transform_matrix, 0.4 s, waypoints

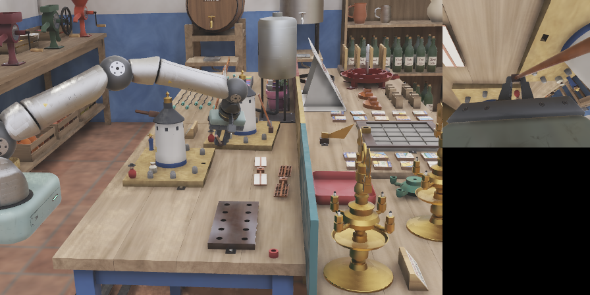R 597 431 74, -27 45 -85, -94 -31 13, 17. Base. Camera 794 -1416 647, -10 95 -31, 99 10 -3
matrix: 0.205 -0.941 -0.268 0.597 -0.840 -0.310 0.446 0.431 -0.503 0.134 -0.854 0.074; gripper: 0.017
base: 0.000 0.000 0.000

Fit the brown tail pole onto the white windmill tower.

matrix: 0.160 -0.973 -0.168 0.573 -0.984 -0.170 0.051 0.402 -0.079 0.157 -0.984 0.089; gripper: 0.000
